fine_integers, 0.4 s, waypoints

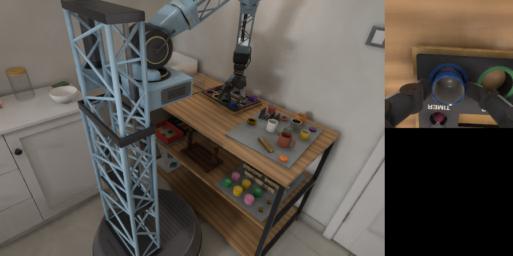R 691 40 843, 0 -1 -100, 10 99 -1, 41, tips 0 -34 176, 30 96 176, 0 30 178, -30 99 175. Base. Camera -413 -721 1499, 59 59 -55, 73 -68 5
69079,3961,84349,1604,31369,-103,4053,0,-3400,17555,3034,9595,17614,0,2983,17754,-3034,9937,17490,0,0,0

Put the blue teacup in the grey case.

69011,3877,83615,1593,31346,-101,2582,0,-2466,17286,3034,9555,17633,0,1575,17358,-3034,9913,17504,1,0,-2
